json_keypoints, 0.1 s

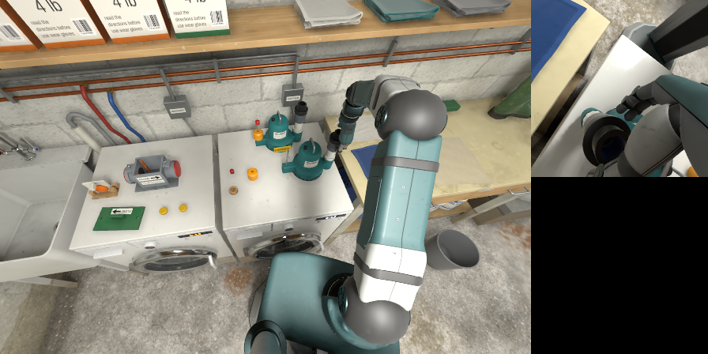R 679 46 224, 58 16 -80, -77 -21 -60, 78, tips 15 0 124, 21 93 125, 4 93 125. Base. Head 15 58. Camera 7 191 879, 51 14 -85, 26 -97 0
{"arm": {"points": [609.4, 27.6, 319.7, 716.5, 56.4, 252.8, 640.9, 36.1, 194.3], "thumb": [15.1, 0.3, 124.3], "index": [21.1, 93.2, 125.1], "middle": [4.1, 92.7, 125.1]}, "base": [0.0, 0.0, 0.000], "head": [0.262, 1.012]}

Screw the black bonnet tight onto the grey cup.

{"arm": {"points": [610.0, 25.2, 319.8, 715.9, 57.7, 252.7, 641.4, 34.8, 194.5], "thumb": [15.4, 0.5, 124.3], "index": [21.1, 93.1, 125.2], "middle": [4.1, 92.9, 125.1]}, "base": [-0.1, 0.0, 0.000], "head": [0.260, 1.010]}
